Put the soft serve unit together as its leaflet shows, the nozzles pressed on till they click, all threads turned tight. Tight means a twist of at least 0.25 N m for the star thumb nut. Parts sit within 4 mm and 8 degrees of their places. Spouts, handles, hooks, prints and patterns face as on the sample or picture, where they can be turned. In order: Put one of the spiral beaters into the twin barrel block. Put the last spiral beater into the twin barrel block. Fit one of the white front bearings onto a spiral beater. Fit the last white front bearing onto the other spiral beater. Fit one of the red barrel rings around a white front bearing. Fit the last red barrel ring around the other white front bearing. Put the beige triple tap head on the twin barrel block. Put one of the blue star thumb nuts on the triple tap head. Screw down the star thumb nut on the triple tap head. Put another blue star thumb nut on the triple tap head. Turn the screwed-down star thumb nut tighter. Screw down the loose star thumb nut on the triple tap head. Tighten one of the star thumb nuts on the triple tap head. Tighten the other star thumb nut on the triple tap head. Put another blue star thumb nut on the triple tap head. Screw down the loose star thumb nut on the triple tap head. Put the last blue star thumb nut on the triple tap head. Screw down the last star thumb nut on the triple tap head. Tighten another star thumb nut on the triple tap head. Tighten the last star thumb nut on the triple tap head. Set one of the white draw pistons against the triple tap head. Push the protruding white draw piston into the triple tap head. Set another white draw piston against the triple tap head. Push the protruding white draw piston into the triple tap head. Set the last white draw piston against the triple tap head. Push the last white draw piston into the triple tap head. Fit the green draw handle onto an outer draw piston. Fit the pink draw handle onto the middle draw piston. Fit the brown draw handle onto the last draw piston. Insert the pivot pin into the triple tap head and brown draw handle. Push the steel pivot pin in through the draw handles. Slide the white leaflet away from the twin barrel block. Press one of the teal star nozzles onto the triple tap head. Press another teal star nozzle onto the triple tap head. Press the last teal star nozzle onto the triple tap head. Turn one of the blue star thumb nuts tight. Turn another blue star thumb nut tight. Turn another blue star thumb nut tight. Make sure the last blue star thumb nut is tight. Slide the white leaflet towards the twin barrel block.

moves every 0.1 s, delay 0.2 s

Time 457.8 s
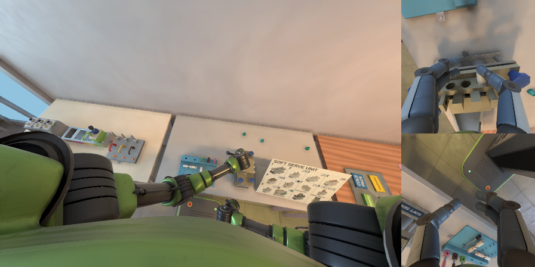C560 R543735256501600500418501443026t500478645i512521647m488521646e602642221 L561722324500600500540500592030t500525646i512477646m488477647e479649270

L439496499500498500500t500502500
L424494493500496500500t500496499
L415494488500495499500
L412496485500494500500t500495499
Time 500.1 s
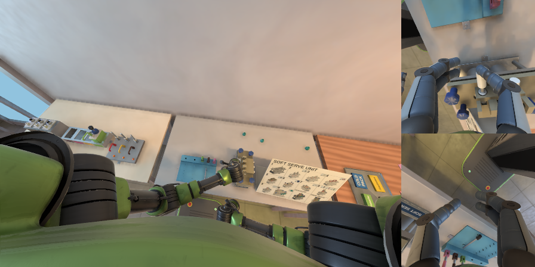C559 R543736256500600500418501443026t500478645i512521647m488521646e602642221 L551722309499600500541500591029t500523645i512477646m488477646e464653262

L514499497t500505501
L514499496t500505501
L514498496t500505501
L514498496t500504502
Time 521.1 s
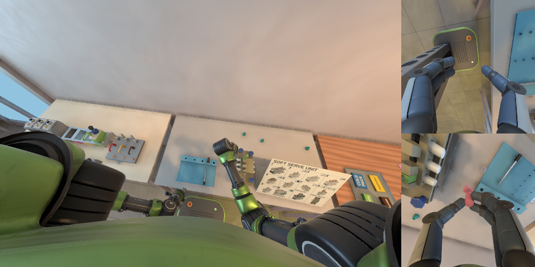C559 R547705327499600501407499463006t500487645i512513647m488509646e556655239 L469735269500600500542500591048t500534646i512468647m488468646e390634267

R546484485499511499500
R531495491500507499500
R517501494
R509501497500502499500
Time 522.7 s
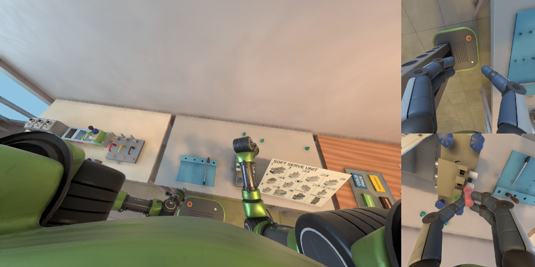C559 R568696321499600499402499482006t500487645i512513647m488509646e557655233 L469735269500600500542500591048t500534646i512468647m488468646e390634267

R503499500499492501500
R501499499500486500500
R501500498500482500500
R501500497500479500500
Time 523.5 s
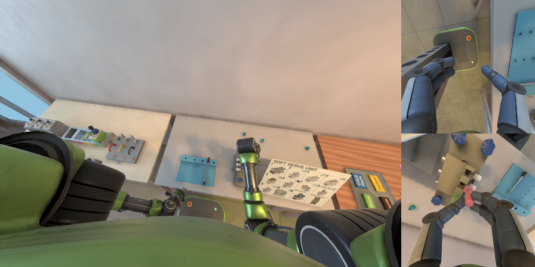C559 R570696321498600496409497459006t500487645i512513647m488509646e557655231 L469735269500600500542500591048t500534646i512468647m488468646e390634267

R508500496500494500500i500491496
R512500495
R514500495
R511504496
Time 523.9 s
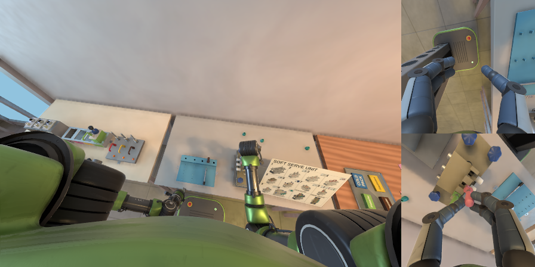C559 R571696321499600497416497446006t500487645i512513647m488509646e557655228 L469735269500600500542500591048t500534646i512468647m488468646e390634267

R507508497
R503511498
R501510499
R500507499
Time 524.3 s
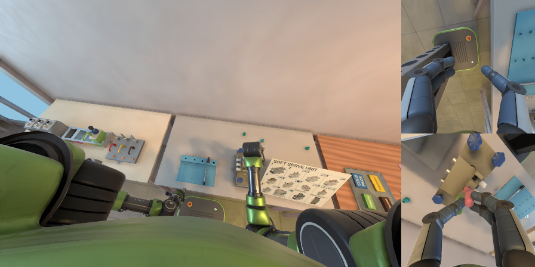C559 R574697320499600497416497445006t500487645i512513646m488509646e556655227 L469735269500600500542500591048t500534646i512468647m488468646e390634267

hold
hold
hold
hold
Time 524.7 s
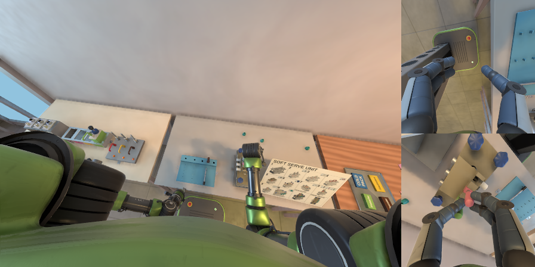C559 R575700320499600497416497445006t500487645i512513646m488509646e556654226 L469735269500600500542500591048t500534646i512468647m488468646e390634267

Rt500503499i500496499m500498500
Rt500499500i500499500m500499500
Rt500499500i500502500m500502500
Rt500497500i500503500m500503500
Rt500497500i500504500m500505500
Rt500493500i500506500m500510500
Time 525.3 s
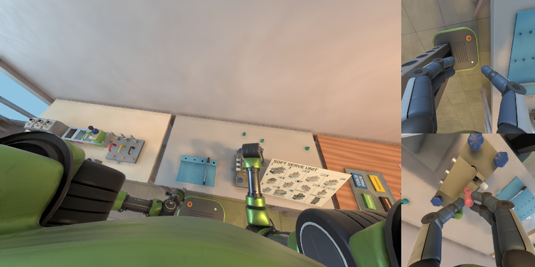C559 R574700320499600497416497445009t500485645i512514647m488510646e556654226 L469735269500600500542500591048t500534646i512468647m488468646e390634267

Rt500495500
Ri500503500
hold
hold
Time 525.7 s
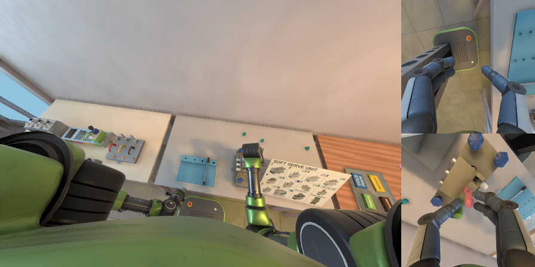C559 R574700320499600497416497445022t500480645i512520647m488518646e556654226 L469735269500600500542500591048t500534646i512468647m488468646e390634267

hold
hold
hold
hold
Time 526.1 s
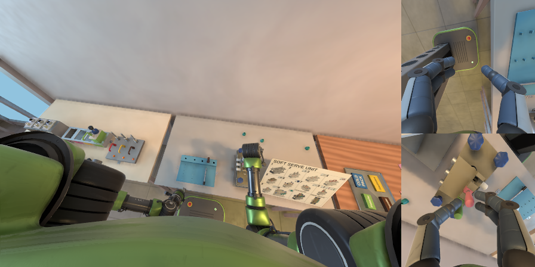C559 R574700320499600497416497445024t500479645i512520647m488520646e556654226 L469735269500600500542500591048t500534646i512468647m488468646e390634267

hold
hold
hold
hold
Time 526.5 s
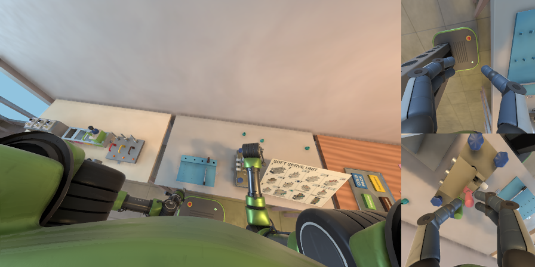C559 R574700320499600497416497445024t500479645i512520647m488520646e556654226 L469735269500600500542500591048t500534646i512468647m488468646e390634267

hold
hold
R501493499
R500485499t500499500i500501499m500501500
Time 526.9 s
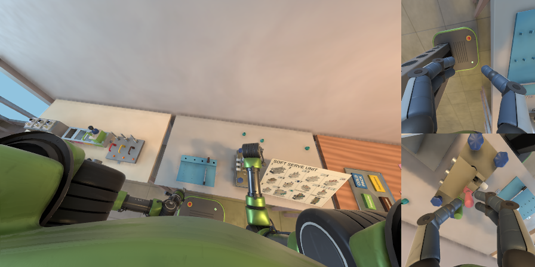C559 R574700320499600497416497445024t500479645i512520647m488520646e556654226 L469735269500600500542500591048t500534646i512468647m488468646e390634267

R496478500
R488477502501500500500i500501500
R471484506501500499500
R454495510501500499500
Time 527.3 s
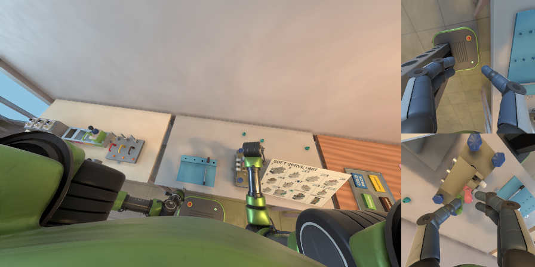C559 R574696320499600497416497445025t500479645i512520646m488521646e556655227 L469735269500600500542500591048t500534646i512468647m488468646e390634267

R440510514
R432523517501499500500
R429534518
R429539518
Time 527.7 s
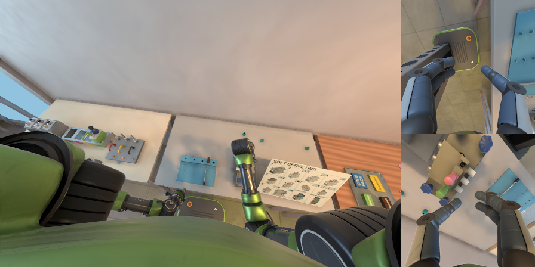C559 R559695324500600498416499445026t500478645i512521647m488521646e557655231 L469735269500600500542500591048t500534646i512468647m488468646e390634267

R429541517501499501500
R430540516
R433538514502498501500
R440536512
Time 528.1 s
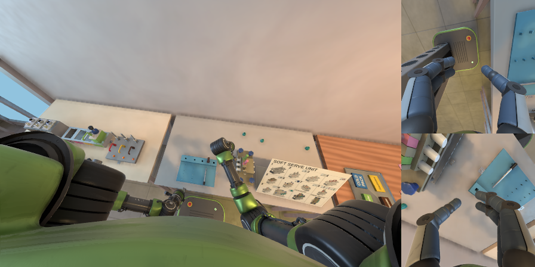C560 R537707330500600498417499444026t500478645i512521647m488521646e555655240 L469735269500600500542500591048t500534646i512468647m488468646e390634267

R456530508
R473524504
R488515501
R495509500
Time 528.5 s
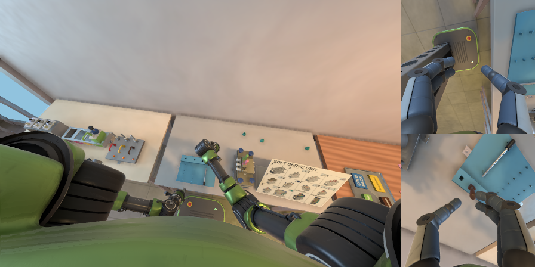C560 R519718334500600500418500443026t500478645i512521647m488521646e549654250 L469735269500600500542500591048t500534646i512468647m488468646e390634267

hold
R500501499
hold
hold
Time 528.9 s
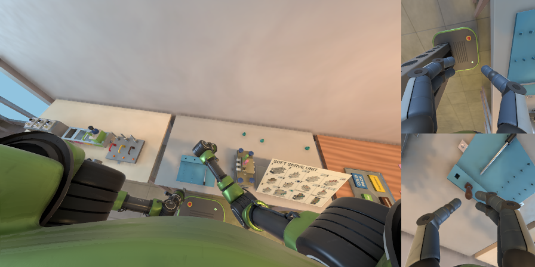C560 R516722335500600500418500443026t500478645i512521647m488521646e547653252 L469735269500600500542500591048t500534646i512468647m488468646e390634267

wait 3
R501504499
R500508500500500499500
R500514500
R500517500
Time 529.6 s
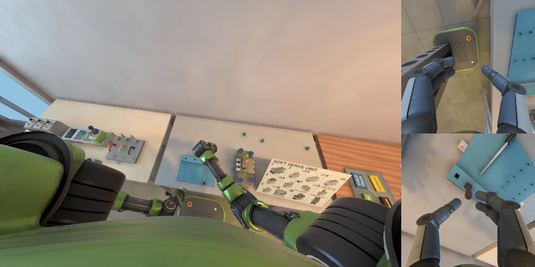C560 R516722335500600500418500443026t500478645i512521647m488521646e547653252 L469735269500600500542500591048t500534646i512468647m488468646e390634267

R500518499
R501515499
R501510499
hold
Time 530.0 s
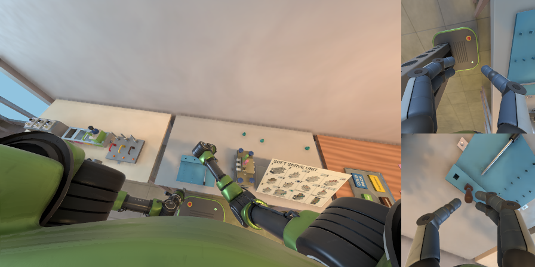C560 R516727335501600500418500443026t500478645i512521647m488521646e546653253 L469735269500600500542500591048t500534646i512468647m488468646e390634267

hold
Rt500503500i500496500m500496500
Rt500504500i500495500m500495500
Rt500504500i500495500
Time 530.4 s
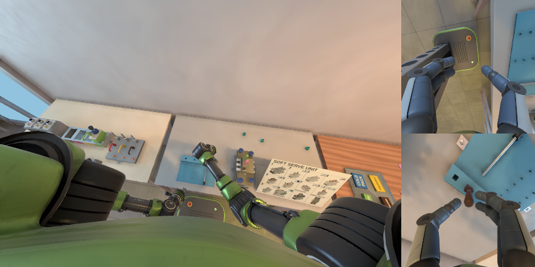C560 R516730335501600500418500443026t500478645i512521647m488521646e546652254 L469735269500600500542500591048t500534646i512468647m488468646e390634267

Rt500504500i500495500m500495500
Rt500504500i500495500m500495500
Rt500504500i500495500m500495500
Rt500504500i500495500m500495500
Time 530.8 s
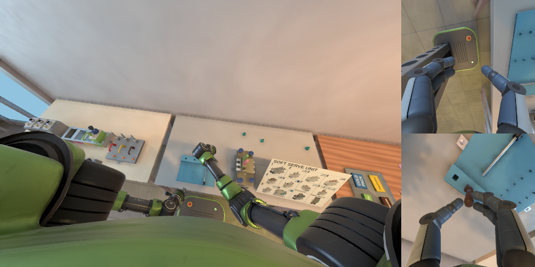C560 R516730335501600500418500443015t500483645i512515647m488515647e546652254 L469735269500600500542500591048t500534646i512468647m488468646e390634267

Rt500499500i500499500m500495500
Rt500499500m500495500
Rm500495500
Rt500502499i500498499m500499499
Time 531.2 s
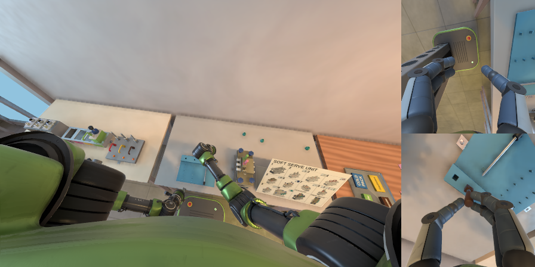C560 R516730335501600500418500443010t500485646i512513647m488510647e546652254 L469735269500600500542500591048t500534646i512468647m488468646e390634267

Rt500505498i500495498m500498498
Rt500506498
Rt500506498i500495498m500497498
Rt500506498m500496499
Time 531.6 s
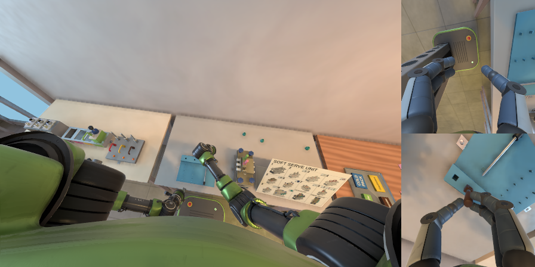C560 R516730335501600500418500443008t500485645i512512647m488509646e546652254 L469735269500600500542500591048t500534646i512468647m488468646e390634267

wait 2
R501492499
R502484498
R509475495500503500500
R519468490500507500500
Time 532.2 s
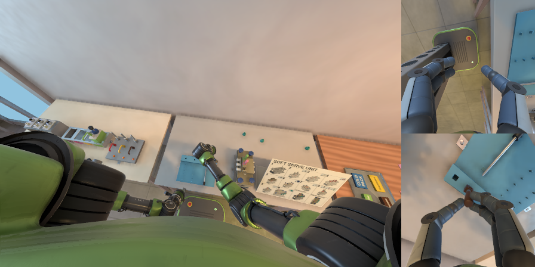C560 R516729335501600500418500443007t500486645i512512646m488508646e546652254 L469735269500600500542500591048t500534646i512468647m488468646e390634267

R536463482500511500500
R550459476500513500500
R561457471500514500500t500506498i500494498
R565456469500515500500t500507498i500493498m500495498
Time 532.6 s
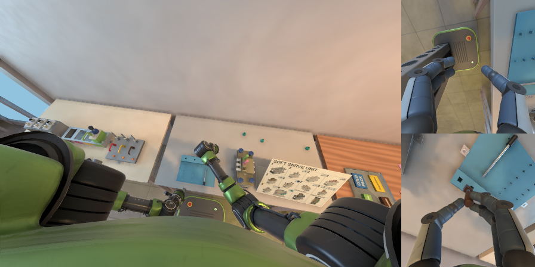C560 R521720333500600500415500448007t500486645i512512646m488508646e549654249 L469735269500600500542500591048t500534646i512468647m488468646e390634267

R567456468500515500500
R567457468500515500500t500507497
R566462469500515500500
R563470471500514499500
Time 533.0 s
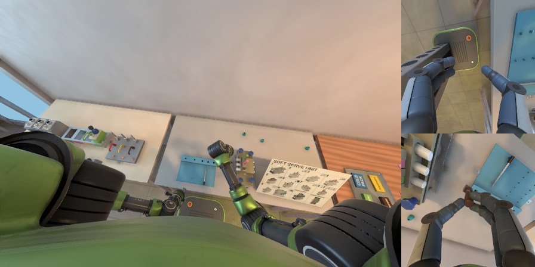C559 R540707324500600500407500462007t500486645i512512647m488508646e556655237 L469735269500600500542500591048t500534646i512468647m488468646e390634267

R551482478500511499500
R537493485500508499500
R522500492
R512502496t500504499i500494497m500496498
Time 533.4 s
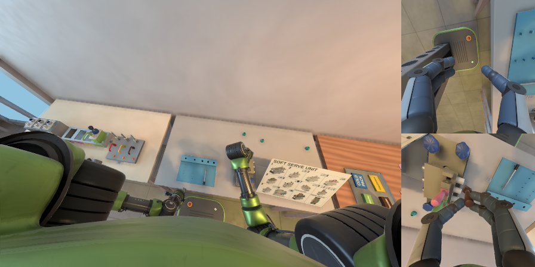C559 R560696315499600500403499477007t500486644i512512647m488508646e559654227 L469735269500600500542500591048t500534646i512468647m488468646e390634267

hold
hold
Ri500495498m500497499
hold
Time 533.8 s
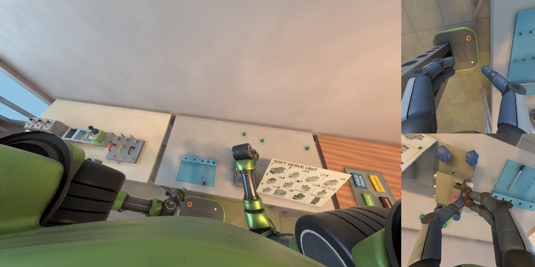C559 R566696313500600500402500480007t500486645i512512646m488508646e558654224 L469735269500600500542500591048t500534646i512468647m488468646e390634267

hold
hold
hold
R503500499499502500500
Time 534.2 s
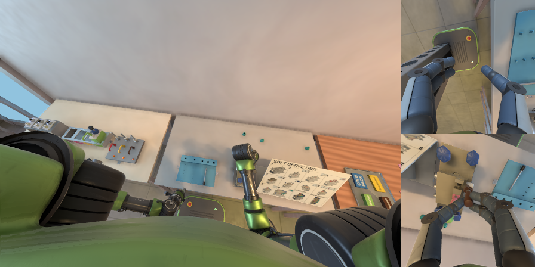C559 R566696313500600500402500480007t500486645i512512646m488508646e558654224 L469735269500600500542500591048t500534646i512468647m488468646e390634267

R506500500499503500500
R507500501499502500500
R507500502499499500500
R505500502500495500500
R503499500500491500500
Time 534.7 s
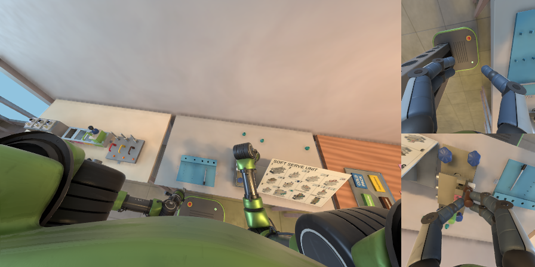C559 R567696313500600499402500483007t500486645i512512646m488508646e558654225 L469735269500600500542500591048t500534646i512468647m488468646e390634267

R501499499500486500500
R501499498500481500500
R501500497500478500500
R501499497500478500500
